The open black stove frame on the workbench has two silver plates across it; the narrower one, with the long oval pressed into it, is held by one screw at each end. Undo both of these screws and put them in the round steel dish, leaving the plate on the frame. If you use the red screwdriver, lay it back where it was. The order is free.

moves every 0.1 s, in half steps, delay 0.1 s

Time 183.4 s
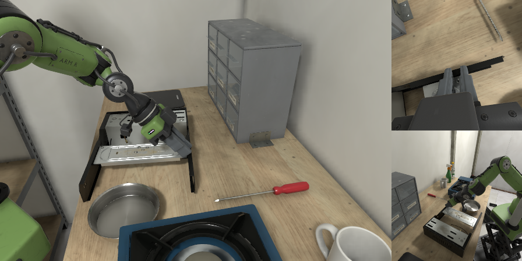C533 R493600382563577493489500401013e427519349

R498498496500540500500
R498498496500536500500
R498498496500522498500
hold
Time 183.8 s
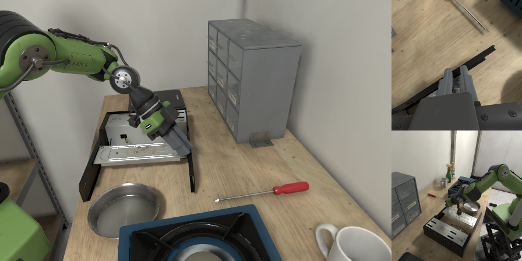C533 R492600382559577477463500407013e425526358

hold
hold
R498498500500500500487
hold
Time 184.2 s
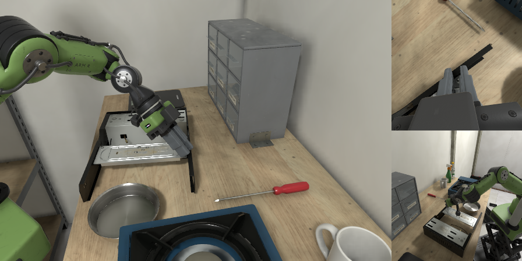C533 R492600382560577476462500408013e425527358

hold
hold
hold
hold
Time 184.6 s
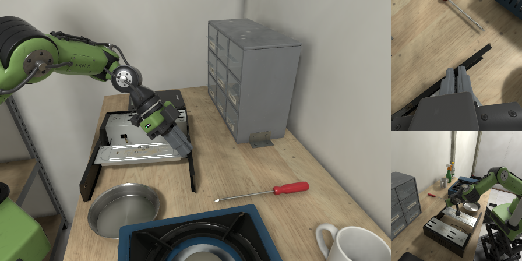C533 R492600382559577475462500408007e425527358

R498498500500496500500
R498498500500484500500
R498498502500470500500
R498498502500462502500
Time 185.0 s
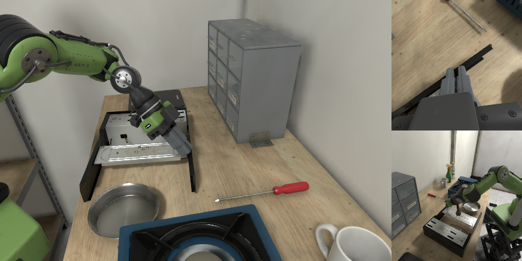C533 R493600382562576480469500405007e426523354

R498498502500460502500
R496498500500462502500
R496498500500462500500
R496498500500462500500
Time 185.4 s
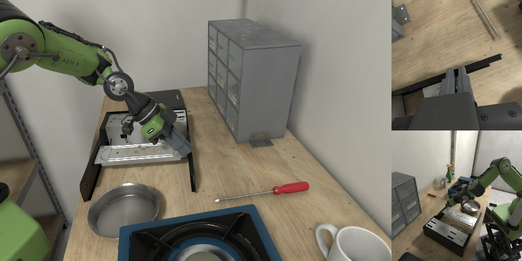C533 R493600383564577499499500400007e428515344

R496498500500462500500
R498498502500462500500e516488452
R498498502498462500500
R498498502498462500500
